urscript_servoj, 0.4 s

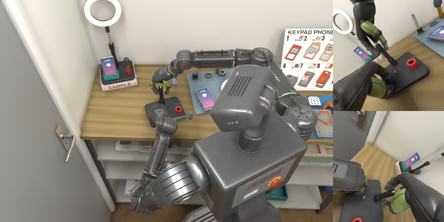R joints 87 19 -89 80 78 -53 16, 560 30 111, 0 0 -100, 66 75 0, 26, tips 15 26 124, 23 67 125, 7 67 125, -10 40 65, -21 39 59. L joints 19 18 -37 121 -3 -79 35, 481 79 32, 29 -4 -96, -95 13 -30, 2, tips 14 -39 123, 24 -56 125, 6 -56 125, -10 -40 66, -22 -39 60. Torso joints 450. Base. Camera -313 385 1148, 57 -24 -78, -45 -89 -5
servoj([1.5140, 0.3339, -1.5587, 1.4024, 1.3564, -0.9321, 0.2729]) # right
rq_move(186) # right
set_thumb([0.015, 0.026, 0.124]) # right
set_index([0.023, 0.067, 0.125]) # right
set_middle([0.007, 0.067, 0.125]) # right
set_ring([-0.010, 0.040, 0.065]) # right
set_little([-0.021, 0.039, 0.059]) # right
servoj([0.3307, 0.3085, -0.6390, 2.1064, -0.0607, -1.3763, 0.6139]) # left
rq_move(250) # left
set_thumb([0.014, -0.039, 0.123]) # left
set_index([0.024, -0.056, 0.125]) # left
set_middle([0.006, -0.056, 0.125]) # left
set_ring([-0.010, -0.040, 0.066]) # left
set_little([-0.022, -0.039, 0.060]) # left
set_torso([0.450])
set_base([0.000, 0.000, 0.0000])

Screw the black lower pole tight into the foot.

servoj([1.4274, 0.2164, -1.3685, 1.0149, 1.8196, -1.1712, -0.8186]) # right
rq_move(210) # right
set_thumb([0.015, 0.030, 0.124]) # right
set_index([0.023, 0.063, 0.125]) # right
set_middle([0.007, 0.062, 0.125]) # right
set_little([-0.021, 0.039, 0.060]) # right
servoj([0.3134, 0.3122, -0.6472, 2.0766, -0.0685, -1.3495, 0.6199]) # left
rq_move(198) # left
set_thumb([0.016, -0.020, 0.127]) # left
set_little([-0.021, -0.039, 0.060]) # left
set_base([0.000, 0.000, -0.0003])
